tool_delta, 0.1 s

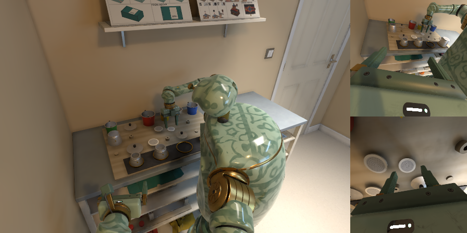R -22 724 1050, 8 99 -15, 89 0 46, 63. L -159 547 430, -7 32 95, 100 -2 8, 110. Base. Camera 1637, 0 53 85, 100 0 0

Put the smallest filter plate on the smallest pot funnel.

R503499508498514476500 L500500500 B500500500
